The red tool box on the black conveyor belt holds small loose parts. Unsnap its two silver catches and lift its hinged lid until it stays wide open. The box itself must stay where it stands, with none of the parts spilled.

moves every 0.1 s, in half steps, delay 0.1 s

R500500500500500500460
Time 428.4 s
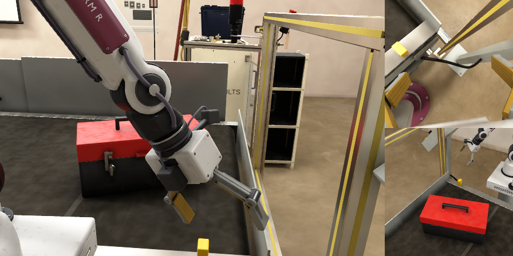C520 R518588371548587511576465445144

R496502514500496500460
R490502538501488502460
R482506571501480504460
R475508597502472506460
R469510618504466507460
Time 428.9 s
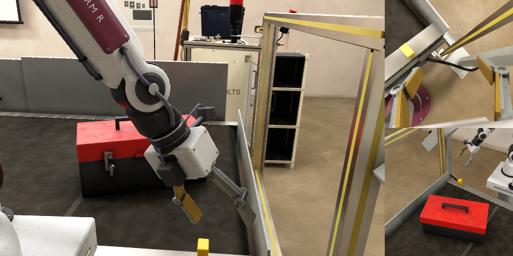C520 R517588378546588514580466450104

R466510629504462507460
R464512636505460509460
R462512640506458508460
R462510640506458508460
R462508640506458508477
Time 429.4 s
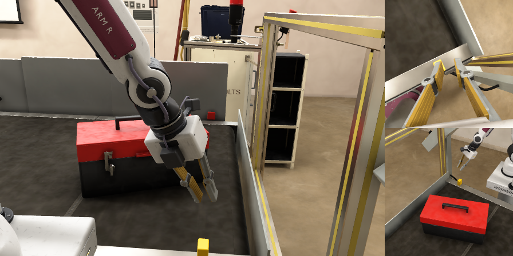C520 R509591404536589527592472473014

R464508639505460509500
R462508637505460509500
R462510637506460508500
R464512636506458508500
R464514636506458508500
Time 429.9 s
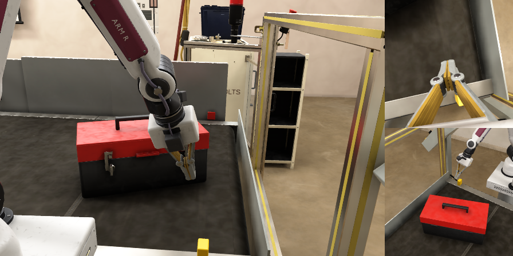C520 R501594431521590538597477499000

R462516635506458508500
R465518625505462506500
R469520611505466506500
R476518586504474505500
R482516562504480505500
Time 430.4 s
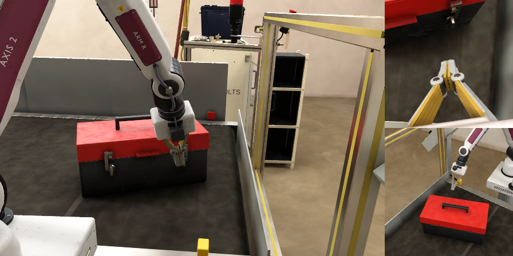C520 R494598457506590544595481525000

R488510539
hold
R498502507501498502500
hold
hold
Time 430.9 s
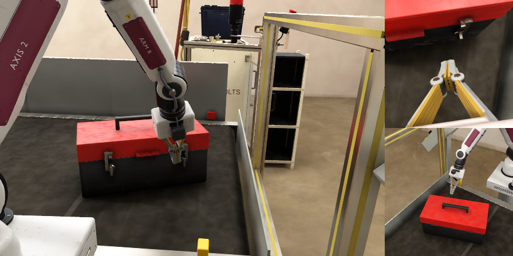C520 R492600463501589545593483532000

hold
R499514527
R500528552
R498540575
R500538574
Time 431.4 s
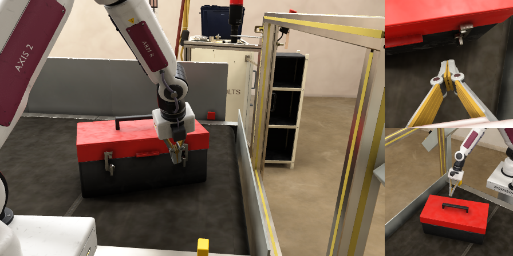C520 R491603468501589545593483532000

R507528557
R518518537502500499500
R527508519
R530502514
R530502511
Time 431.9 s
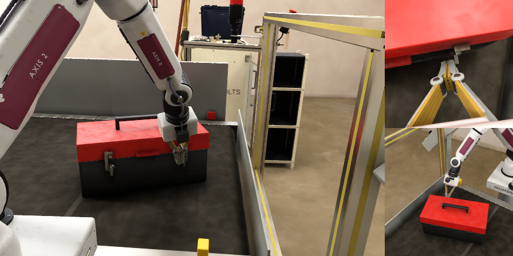C520 R494607478501589545593483532000

R533508511
R529514509
R526516509
R515514505
R510514505
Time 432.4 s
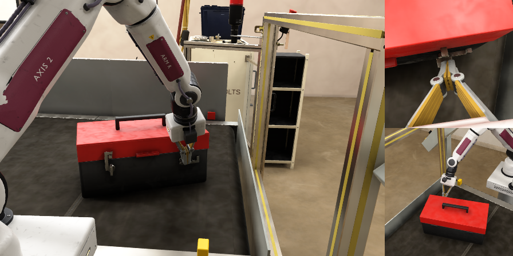C520 R499608480501589545593483532000

hold
hold
R494500487
R480488467498500501500
R446478446498500504500
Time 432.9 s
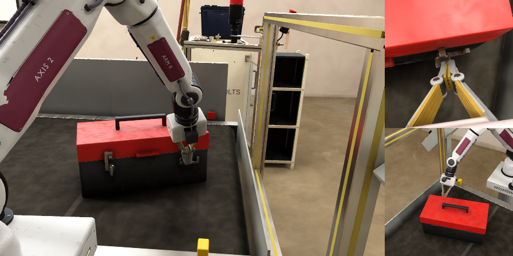C520 R499608479501589545593483532000

R414470436497500505500
R387474436497500505500
R376480438497500505500
R370488443498500507500
R371492447497500508500
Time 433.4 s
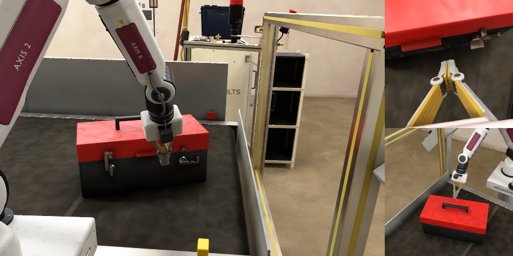C520 R480603466498590544594486532000

R383496455
R401498464497500505500
R425500474498500504500
R449502483498498504500
R471502491
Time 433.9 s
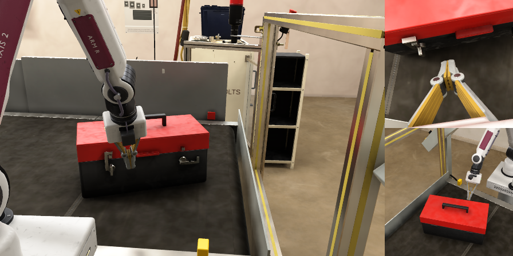C520 R459602458495590543594490532000

hold
hold
hold
hold
R489508512
R480516525500502503500
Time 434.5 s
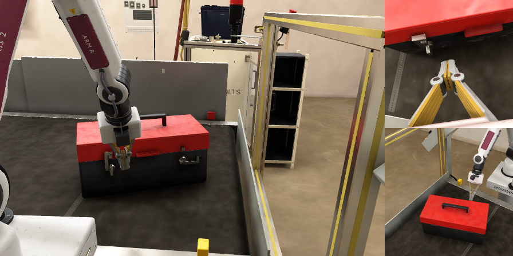C520 R456602457494590543594491533000

R472522535
R472522535
R471516525
R471510512
R470506499
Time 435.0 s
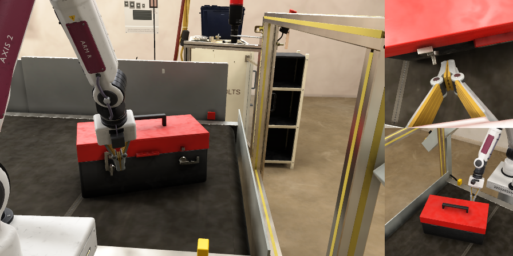C520 R451606463493590542594492532000

R469502492
R468506490
R467512489
R468520490
R474522491
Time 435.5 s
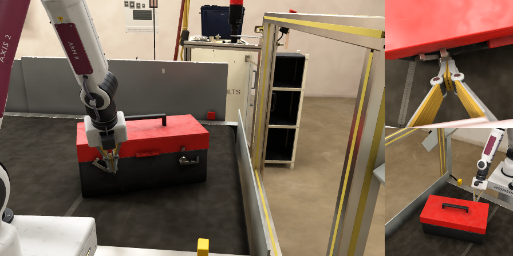C520 R445607462494590543595491531000

R485520495
hold
hold
hold
R492516499496498501500
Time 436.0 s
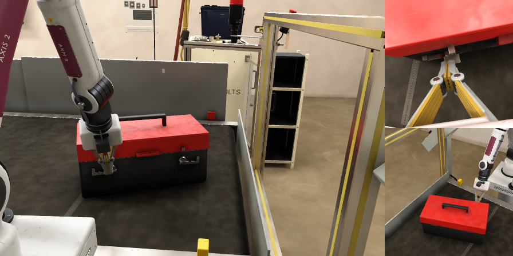C520 R443608461494590544595491531000

hold
hold
hold
hold
R505502488502498506540
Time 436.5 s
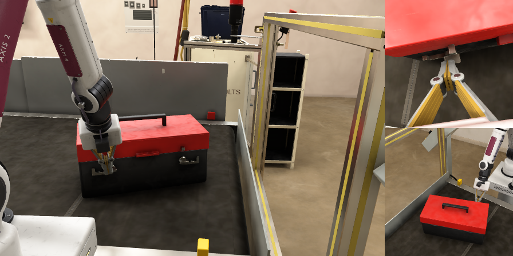C520 R443608461495590544595491531000

R523486481511498509540
R558466482521498516540
R587448494528498518540
R608444510534498521540
R612448523535498520540
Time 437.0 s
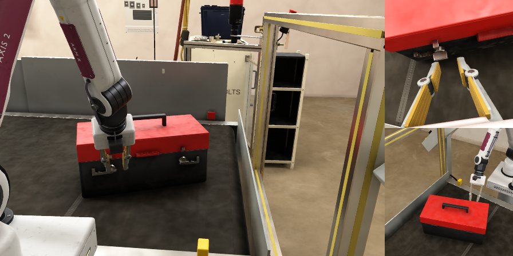C520 R452603459486583554595495532045

R601458529531500518540
R584466531527500514540
R562478529519500510525
R543484526515500508500
R523492517
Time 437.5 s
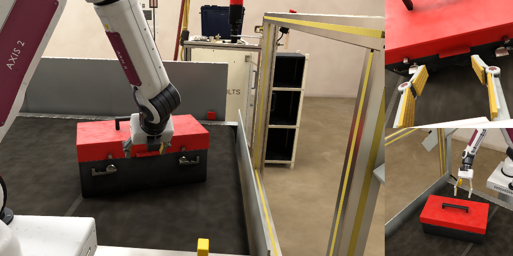C520 R471595465477569568595500532084

R511496509
hold
R501500502502500499500
R500500500
hold
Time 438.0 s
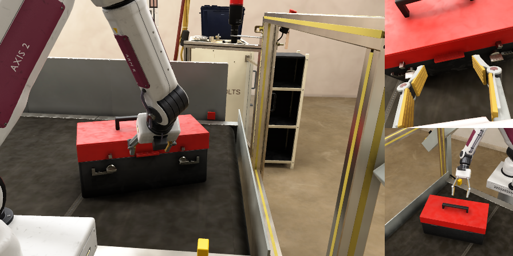C520 R473594467476567570595501532088

hold
hold
R493516519500500500497
R487534537
R484542546
R487536537
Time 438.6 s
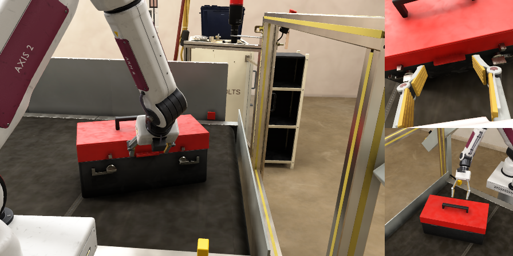C520 R472598470476567570595501532088

R494520524
R496510511
hold
R500500500500500500475
R500500500
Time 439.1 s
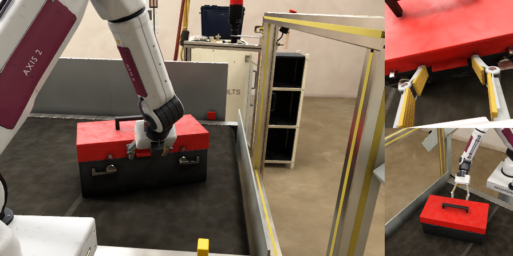C520 R470601474476567570595500532081

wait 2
R497498500
R498486501
R497468503
R497440508500500500500
R493416514
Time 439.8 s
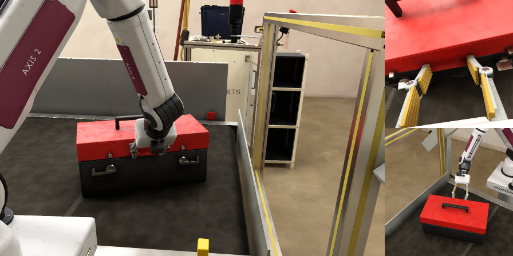C520 R471600474476567570595500532069

R491394526
R487380540
R483376554
R479378568501498502500
R475386579
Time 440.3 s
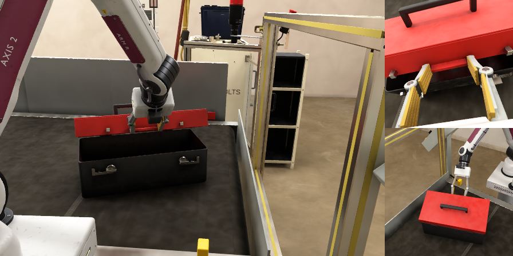C520 R469579479477568569595500531069

R472394590
R469406600
R466416608500498503500
R464430615
R462442619
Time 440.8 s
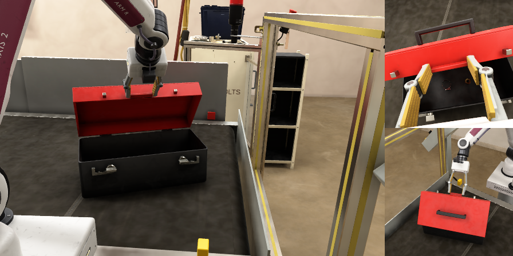C520 R463558496477569569595499532070

R461456620501500502500
R461468618500498503500
R463480611
R465490604
R469498593
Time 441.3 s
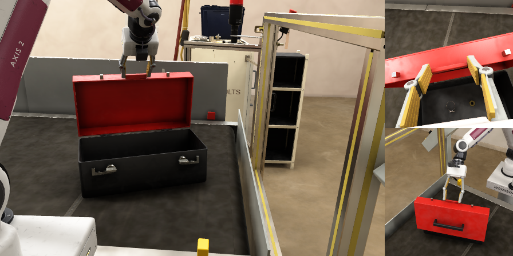C520 R455549521478571567595499532070

R471504583501500502500
R475506566
R480506551
R486502530
hold
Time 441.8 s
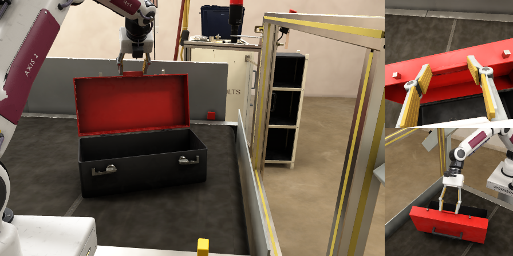C520 R450551537479572567595499531070

hold
hold
hold
R499494498500498503520
hold
hold
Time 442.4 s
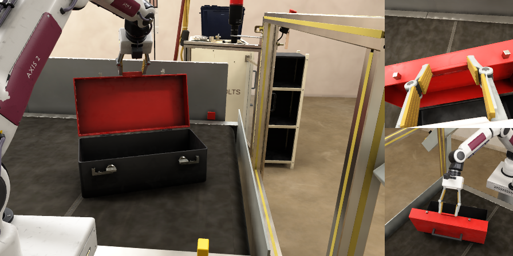C520 R449551539478571567595499532069

hold
hold
hold
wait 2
R502500499501500502500
hold
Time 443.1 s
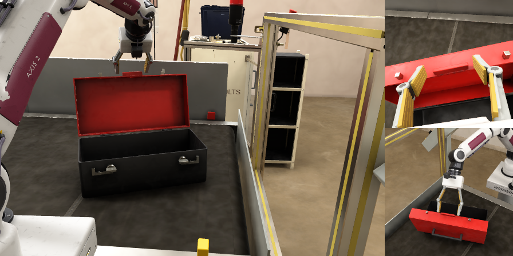C520 R448550539477571567595500532090

R504492489500500500540
R509478471500500500540
R520462443500500500540
R528452416500500500516
R532450396
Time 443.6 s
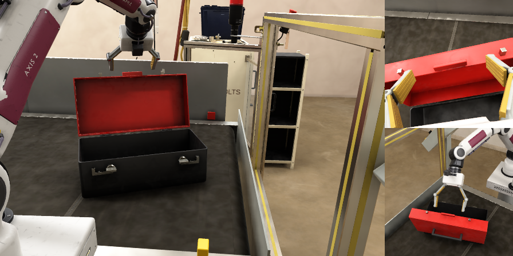C520 R450548535477571567595500532130

R536456385
R534466392
R530476409
R521486435
hold
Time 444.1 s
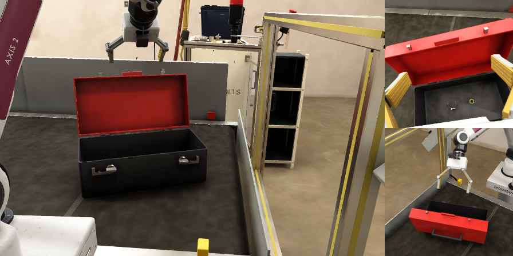C520 R457539514477570568595500532144

R504498486
hold
hold
hold
hold
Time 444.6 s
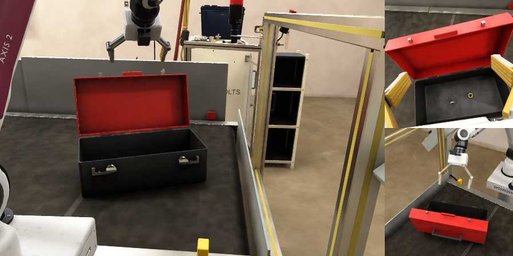C520 R459538509477571567595500532144

hold
R500500500
hold
hold
hold
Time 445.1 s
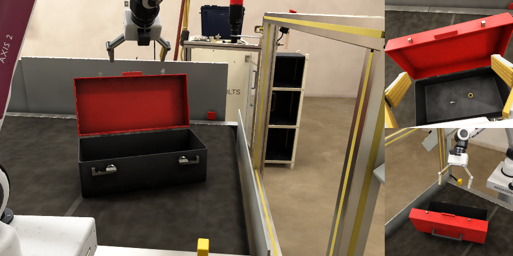C520 R458538509477571567595500532144

hold
hold
hold
hold
hold
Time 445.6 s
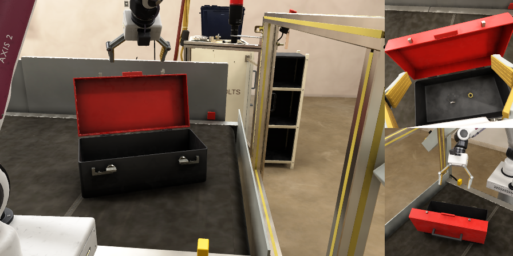C520 R458538509477571567595500532144

done
